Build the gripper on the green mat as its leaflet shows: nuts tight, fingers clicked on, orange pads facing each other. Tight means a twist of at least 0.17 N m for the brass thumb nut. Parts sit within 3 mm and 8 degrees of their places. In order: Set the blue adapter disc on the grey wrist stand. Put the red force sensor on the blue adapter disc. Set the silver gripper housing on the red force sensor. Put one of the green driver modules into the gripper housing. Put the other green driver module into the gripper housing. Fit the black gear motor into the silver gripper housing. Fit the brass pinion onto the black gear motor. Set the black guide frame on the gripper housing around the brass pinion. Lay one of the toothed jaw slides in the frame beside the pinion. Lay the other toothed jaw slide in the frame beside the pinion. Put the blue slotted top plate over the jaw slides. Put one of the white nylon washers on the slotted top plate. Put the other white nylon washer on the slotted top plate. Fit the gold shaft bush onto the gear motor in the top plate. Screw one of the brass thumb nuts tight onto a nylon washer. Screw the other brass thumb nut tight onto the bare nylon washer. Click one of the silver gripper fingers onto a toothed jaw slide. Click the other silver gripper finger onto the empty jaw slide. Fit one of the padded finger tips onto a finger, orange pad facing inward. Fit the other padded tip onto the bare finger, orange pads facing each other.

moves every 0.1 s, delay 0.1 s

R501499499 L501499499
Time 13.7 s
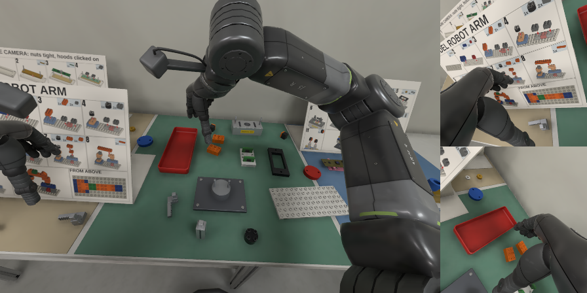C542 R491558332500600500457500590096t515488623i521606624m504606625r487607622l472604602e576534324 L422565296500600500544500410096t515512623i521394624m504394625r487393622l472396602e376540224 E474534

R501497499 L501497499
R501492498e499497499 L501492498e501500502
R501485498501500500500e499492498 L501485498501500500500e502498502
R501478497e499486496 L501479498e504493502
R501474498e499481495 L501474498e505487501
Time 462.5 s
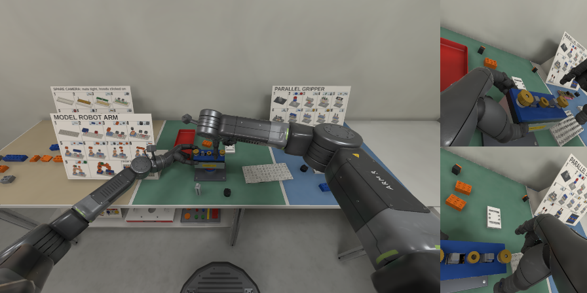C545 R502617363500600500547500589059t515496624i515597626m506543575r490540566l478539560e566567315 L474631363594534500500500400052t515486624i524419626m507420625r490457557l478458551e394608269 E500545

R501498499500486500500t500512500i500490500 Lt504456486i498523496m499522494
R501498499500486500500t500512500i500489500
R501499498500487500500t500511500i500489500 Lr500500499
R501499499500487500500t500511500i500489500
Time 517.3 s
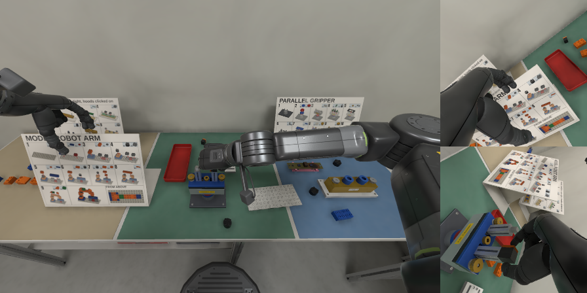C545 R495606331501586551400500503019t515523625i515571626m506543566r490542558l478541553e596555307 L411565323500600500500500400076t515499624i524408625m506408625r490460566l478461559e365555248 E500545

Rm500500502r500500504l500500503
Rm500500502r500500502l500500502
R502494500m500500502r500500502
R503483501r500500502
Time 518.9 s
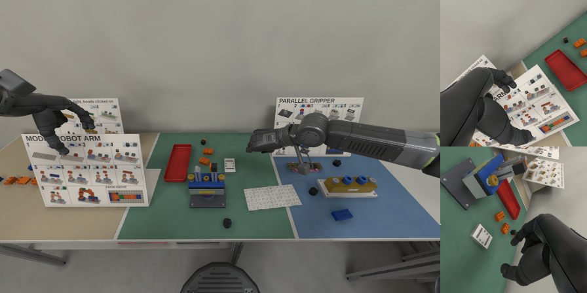C545 R537610354501586551400499503021t515522625i515572626m506543574r490540566l478539560e622554285 L411566323500600500500500400076t515499624i524408625m506408625r490460566l478461559e364555248 E500545

R527506513
R513503506
hold
R500499500
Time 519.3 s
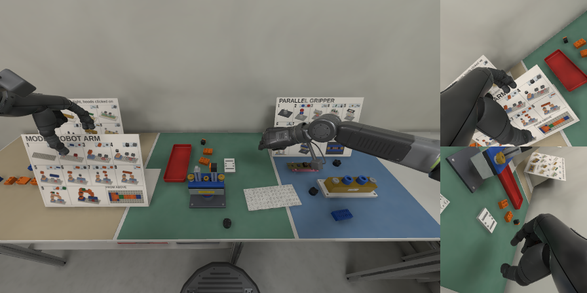C545 R548613360501586551400499503021t515522625i515572626m506543574r490540566l478539560e624557282 L411566323500600500500500400076t515499624i524408625m506408625r490460566l478461559e364555248 E500545

hold
hold
B500500506
B500500518
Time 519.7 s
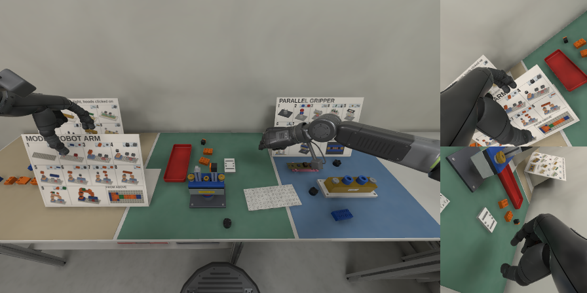C545 R548613360501586551400500503021t515522625i515572626m506543574r490540566l478539560e624557282 L411566323500600500500500400076t515499624i524408625m506408625r490460566l478461559e364555248 E500545

B500500531
B499500543
B499500553
B499500562
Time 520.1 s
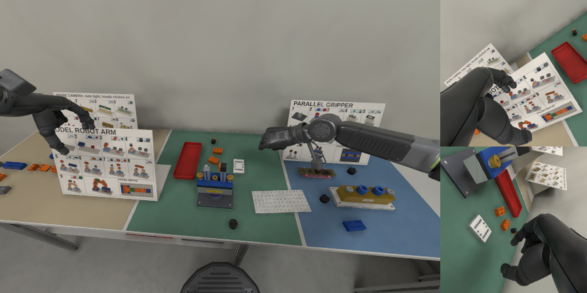C545 R548613360501586551400500503021t515522625i515572626m506543574r490540566l478539560e625557279 L411566323500600500500500400076t515499624i524408625m506408625r490460566l478461559e364555250 E500545

B499501569
B498501576
B498500578
B498500577
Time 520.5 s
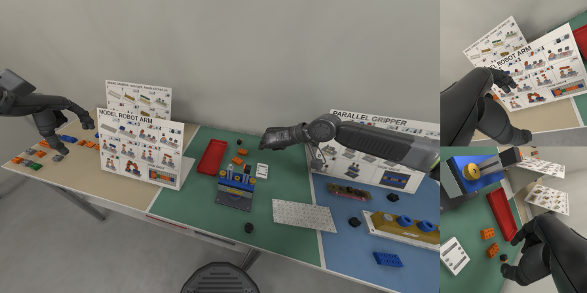C545 R548613360501586551400500503021t515522625i515572626m506543574r490540566l478539560e625557278 L411566323500600500500500400076t515499624i524408625m506408625r490460566l478461559e365555252 E500545

B499500576
B499500574
B499500568
B499500559
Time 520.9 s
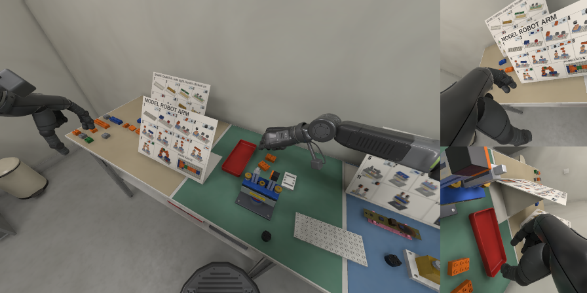C545 R548613360501586551400500503021t515522625i515572626m506543574r490540566l478539560e625557279 L411566323500600500500500400076t515499624i524408625m506408625r490460566l478461559e365555251 E500545

B499500550
B499500538
B499500527
B500500514
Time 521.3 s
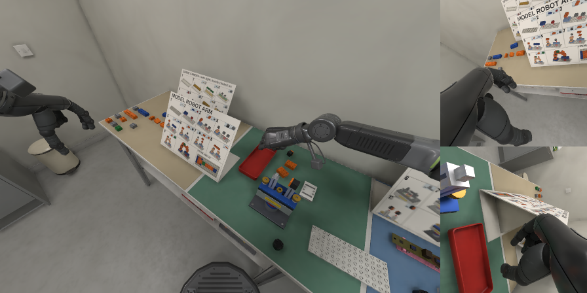C545 R548613360501586551400500503021t515522625i515572626m506543574r490540566l478539560e624556281 L411566323500600500500500400076t515499624i524408625m506408625r490460566l478461559e364555249 E500545

hold
hold
hold
hold
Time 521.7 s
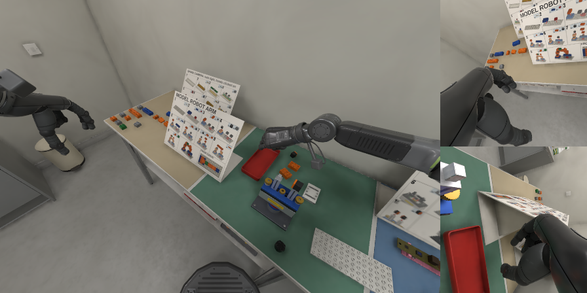C545 R548613360501586551400500503021t515522625i515572626m506543574r490540566l478539560e624556282 L411566323500600500500500400076t515499624i524408625m506408625r490460566l478461559e364555248 E500545

hold
R511503506498505501500
R522507513495511503500
R534511521492517504500
R539513525491520505500
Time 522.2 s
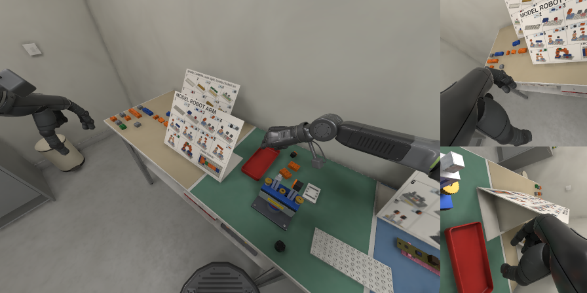C545 R552615362503588548400498509021t515522624i515572626m506543574r490540566l478539560e624557282 L411566323500600500500500400076t515499624i524408625m506408625r490460566l478461559e364555248 E500545

R545515529489524506500
R549517530488526506500e495504507
R551517531488527506500e492503511
R552517532488527506500e489505513
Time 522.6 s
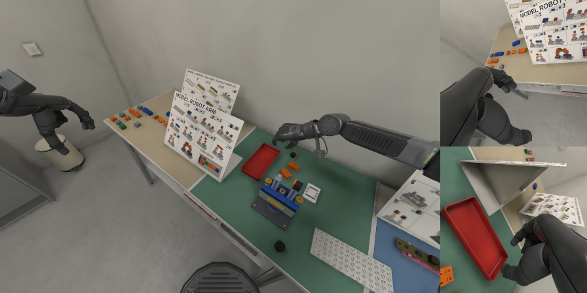C545 R569621372508594532408495540021t515522624i515572626m506543574r490540566l478539560e623559283 L411565323500600500500500400076t515499624i524408625m506408625r490460566l478461559e364555248 E500545

R552517532489526506500e485508518
R551518532489526506500e480510522
R543523527490525506500
R534527521491524507500
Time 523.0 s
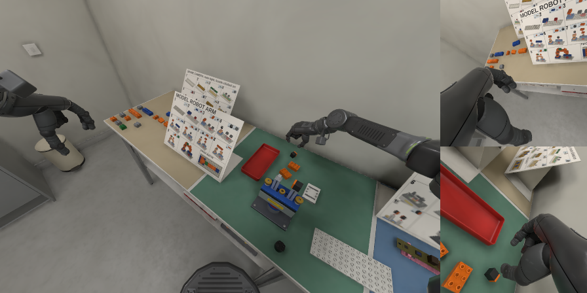C545 R589629384508599513429497570021t515522624i515572626m506543574r490540566l478539560e617563289 L411566323500600500500500400076t515499624i524408625m506408625r490460566l478461559e364555247 E500545

R521530512493521506500
R510527506495516505500
R503517502498509503500
R501507500
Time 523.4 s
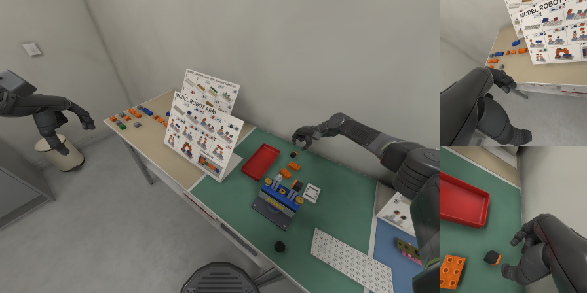C545 R599640390501600500452500588021t515522625i515572626m506543574r490540566l478539560e609569296 L411566323500600500500500400076t515499624i524408625m506408625r490460566l478461559e364555247 E500545

R500500499500501500500
hold
hold
hold
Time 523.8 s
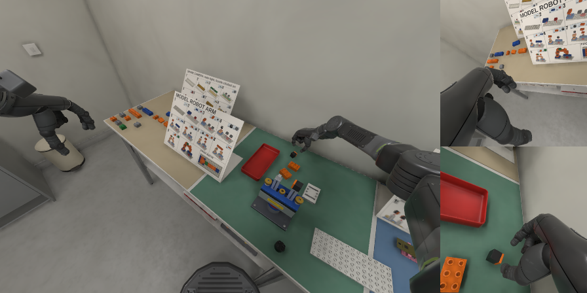C545 R599642390500600500455500589021t515522625i515572626m506543574r490540566l478539560e608571297 L411566323500600500500500400076t515499624i524408625m506408625r490460566l478461559e364555247 E500545

hold
hold
R499498499
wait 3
R498508498
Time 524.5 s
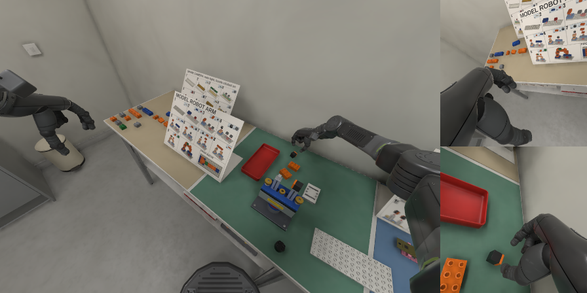C545 R598642390500600500455500589021t515522624i515572626m506543574r490540566l478539560e608570296 L411566323500600500500500400076t515499624i524408625m506408625r490460566l478461559e364555247 E500545

R495517496500499500500
R495523496
R497521497501499500500t500503500i500497500
R498517498t500505500i500494500
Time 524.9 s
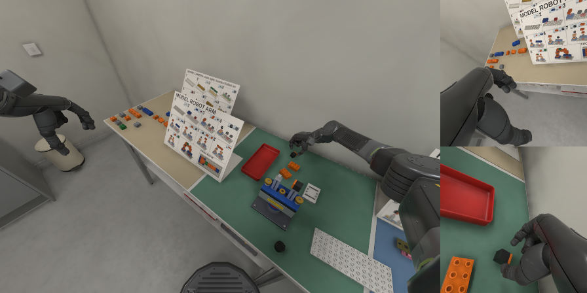C545 R597649389500600499454501589020t515522625i515572626m506543574r490540566l478539560e607574297 L411566323500600500500500400076t515499624i524408625m506408625r490460566l478461559e364555247 E500545

R499511498t500505500
R500505499t500505500i500494500
R500502499t500505500i500494500
Rt500504500i500494500
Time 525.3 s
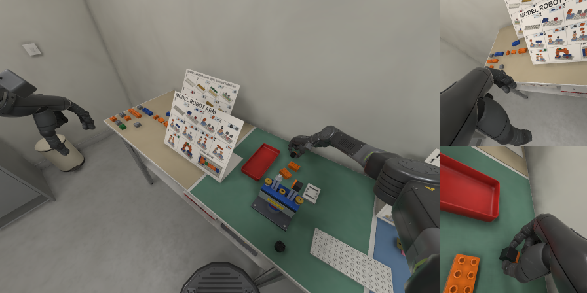C545 R596653389500600500454500589011t515528625i515565626m506543574r490540566l478539560e605577297 L411566323500600500500500400076t515499624i524408625m506408625r490460566l478461559e364555247 E500545

Rt500504500i501494500
Rt500502499i501496499
Rt500509497i501490496m500500499r500500498l501500499
R501500499t501516495i502485494m500500497r500500497l501500497
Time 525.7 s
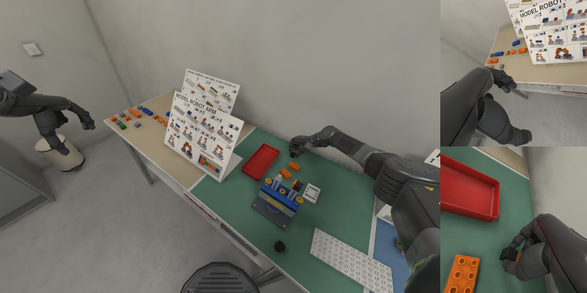C545 R596653389500600500454500589008t515529625i516561626m506543574r490540566l478539560e605577297 L411566323500600500500500400076t515499624i524408625m506408625r490460566l478461559e364555247 E500545

Rt502518494i503484494
R500499499m500500497r500500497l501500497
R500495499m500500497r500500497l501500497
R500489499m500500497
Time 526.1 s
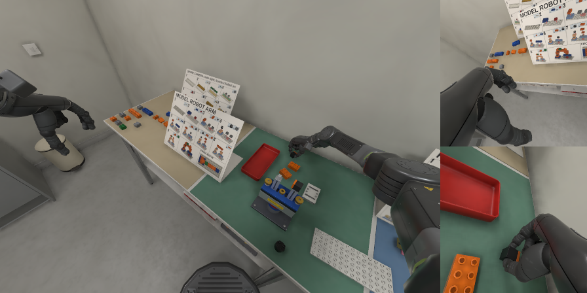C545 R596653389500600500454500589006t515531624i517560625m506543570r490540562l479539556e604578297 L411566323500600500500500400076t515499624i524408625m506408625r490460566l478461559e364555247 E500545

R498481498i501484494m500500497r500500497l500500498e511484497
R494475495
R486472491m500500497r500501497l500501498
R475472486
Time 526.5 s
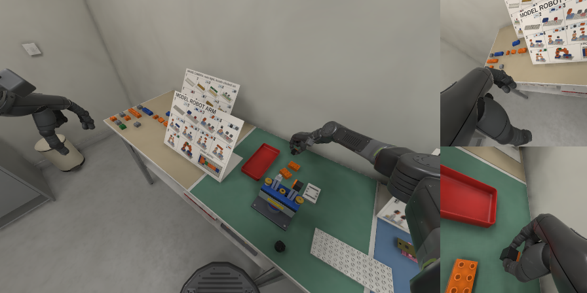C545 R595646388500600500454500589006t515531624i516560625m507543567r490540559l479539554e608572296 L411565323500600500500500400076t515499624i524408625m506408625r490460566l478461559e364555247 E500545

R466472480
R461471477m500501498r499501498l500501499
R458469476e511467492
R456469476
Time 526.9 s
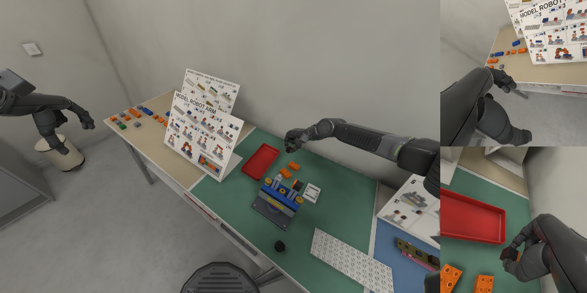C545 R582635381501600501454500589006t515531624i516560625m507544564r490541557l479541552e616561291 L411565323500600500500500400076t515499624i524408625m506408625r490460566l478461559e364555248 E500545

R456468476m500501499r500502499l500501499
R457469475
R459470477
R462473478
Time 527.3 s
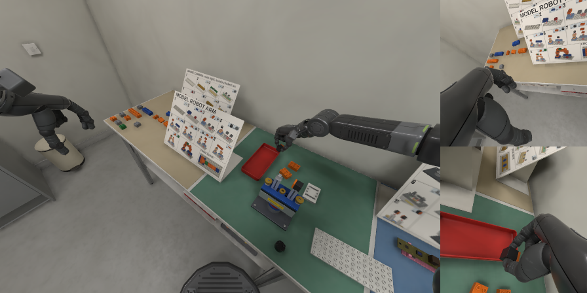C545 R564623372500600501454499589007t515531624i516560625m507545563r490543556l478542551e618550289 L411565323500600500500500400076t515499624i524408625m506408625r490460566l478461559e364555248 E500545

R466476481e496483502
R471479484
R481485489
R491493494
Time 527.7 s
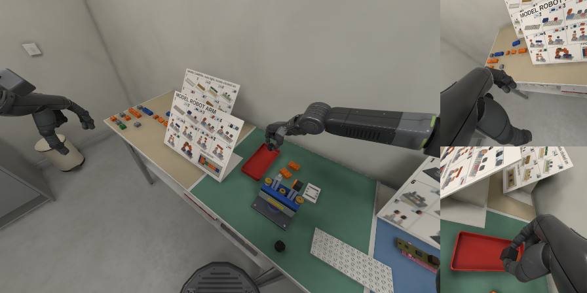C545 R552614365500600501454500589007t515531624i516560625m507545563r490543556l478542551e617544290 L411565323500600500500500400076t515499624i524408625m506408625r490460566l478461559e364555248 E500545

R498497498
hold
hold
B499499496
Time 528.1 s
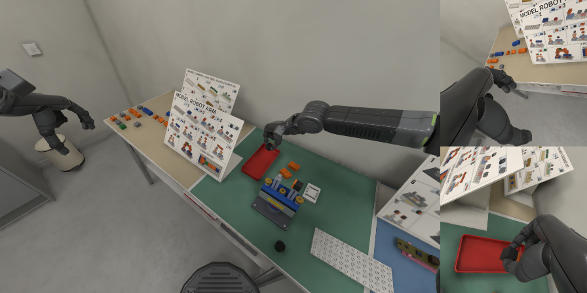C545 R550613364500600500454500589007t515531624i516560625m507545563r490543556l478542551e616543290 L411565323500600500500500400076t515499624i524408625m506408625r490460566l478461559e364555248 E500545

B498496484
B496493466
B494489450
B492487439
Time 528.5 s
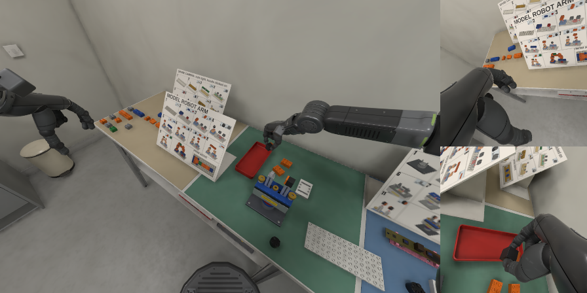C545 R551613364501600500454500589007t515531624i516560625m507545563r490543556l478542551e616543292 L411566323501600500500500400076t515499624i524408625m506408625r490460566l478461559e364555245 E500545

B491486435
B491486435
B492487441
B494490452
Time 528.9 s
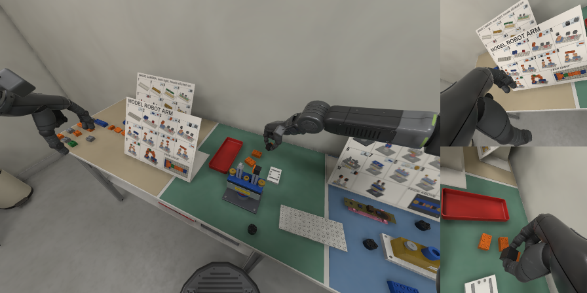C545 R550613364500600500454500589007t515531624i516560625m507545563r490543556l478542551e614543293 L410565323500600500500500400076t515499624i524408625m506408625r490460566l478461559e363555245 E500545

B496494469
B498497487
hold
hold
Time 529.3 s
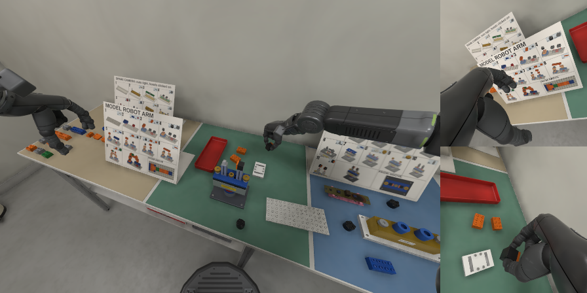C545 R550613364500600500454500589007t515531624i516560625m507545563r490543556l478542551e616543290 L410565323500600500500500400076t515499624i524408625m506408625r490460566l478461559e364556248 E500545

hold
hold
hold
R497495497500502500500
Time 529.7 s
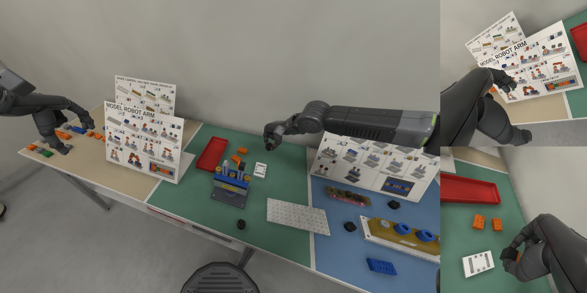C545 R550613364500600500454500589007t515531624i516560625m507545563r490543556l478542551e616543290 L411565323500600500500500400076t515499624i524408625m506408625r490460566l478461559e364555248 E500545

R492489494500505500500
R486483491500508500500
R482479489500510500500t503517495
R477474487500513500500
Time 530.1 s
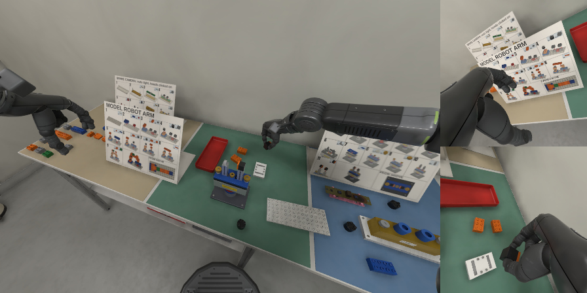C545 R546609362500600500460500592007t515531624i516560625m507545563r490543556l478542551e616541290 L411565323500600500500500400076t515499624i524408625m506408625r490460566l478461559e364555248 E500545

R472470484500515500500
R468466482500518500500e478476513
R465466480500519500500e472472515
R462472478500520500500
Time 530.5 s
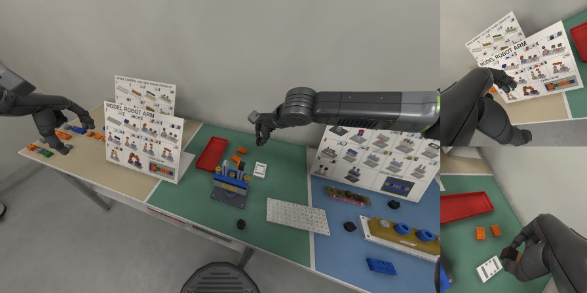C545 R535597356500600500481500598007t516531624i516560625m507545563r490543556l478542551e610535293 L411565323500600500500500400076t515499624i524408625m506408625r490460566l478461559e364555248 E500545

R459481476499520500500
R456492475499520500500
R456500475500519500500e446485523
R459506476500518500500
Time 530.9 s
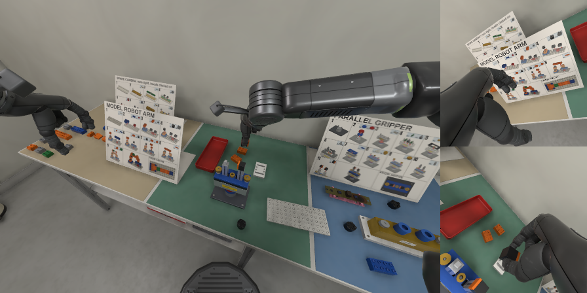C545 R519591346500600500508500600007t516531624i516560625m507545563r490543556l478542551e595526301 L411565323500600500500500400076t515499624i524408625m506408625r490460566l478461559e364555248 E500545

R464510479500517500500
R476514485500514500500
R487517492500511500500
R496513497499507500500
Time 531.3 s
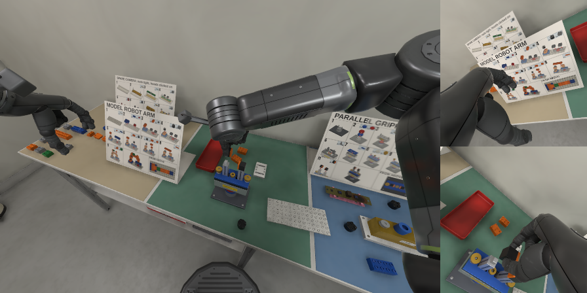C545 R506595339500600501529499596007t516531624i516560625m507545563r490543556l478542551e576524309 L411566323500600500500500400076t515499624i524408625m506408625r490460566l478461559e365556248 E500545

R500507498
R501502499500501500500
hold
hold
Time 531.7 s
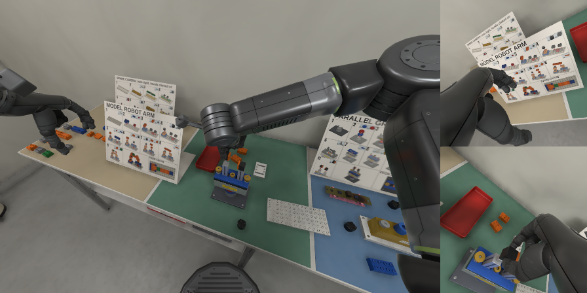C545 R505598339500600500534500594007t516531624i516560625m507545563r490543556l478542551e572526310 L411565323500600500500500400076t515499624i524408625m506408625r490460566l478461559e365556248 E500545

hold
R501499499
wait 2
R502499499
hold
R502499499t501517495
hold
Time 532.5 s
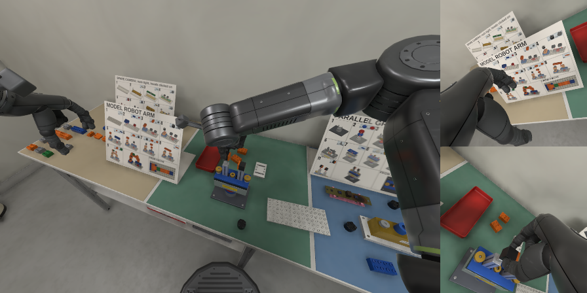C545 R505598339500600500534500594007t516531624i516560625m507545563r490543556l478542551e572526310 L411565323500600500500500400076t515499624i524408625m506408625r490460566l478461559e365556248 E500545

hold
hold
R501501499
R502503499500499501500
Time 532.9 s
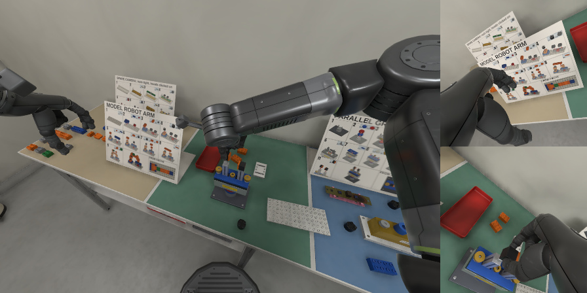C545 R505598339500600500534500594007t516531624i516560625m507545563r490543556l478542551e573526310 L411565323500600500500500400076t515499624i524408625m506408625r490460566l478461559e365556248 E500545

R502505498500498501500
R502505499500498500500
R501505499500498500500
R501505499
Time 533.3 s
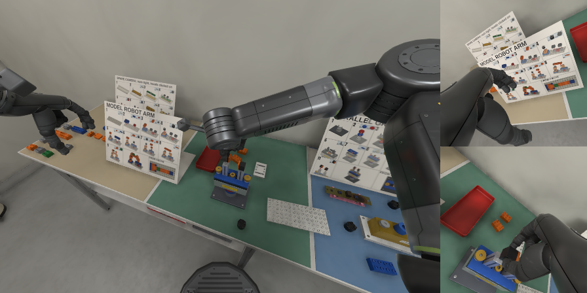C545 R506600338500600500532500595007t516531624i516560625m507545563r490543556l478542551e573527310 L411565323500600500500500400076t515499624i524408625m506408625r490460566l478461559e365556248 E500545

R501505499
R502505500
R501505500
R501506499e496500501
